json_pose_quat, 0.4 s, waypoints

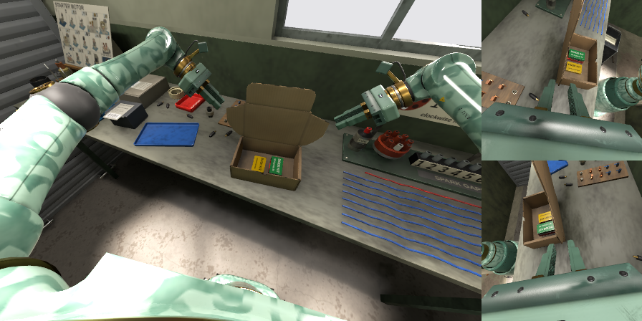R 613 -197 196, -1 71 -71, 100 -3 -5, 23. L 618 195 207, -5 -72 -70, -100 4 4, 26. Base. Camera 154 17 510, 61 13 -78, 22 -98 0
{"right": {"position": [0.613, -0.197, 0.196], "rotation": [0.282, -0.672, -0.635, -0.256], "gripper": 0.023}, "left": {"position": [0.618, 0.195, 0.207], "rotation": [0.293, 0.646, -0.657, 0.256], "gripper": 0.026}, "base": [0.000, 0.000, 0.000]}

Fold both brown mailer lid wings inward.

{"right": {"position": [0.608, -0.180, 0.179], "rotation": [0.283, -0.666, -0.640, -0.258]}, "left": {"position": [0.617, 0.179, 0.192], "rotation": [0.288, 0.658, -0.645, 0.261], "gripper": 0.022}}
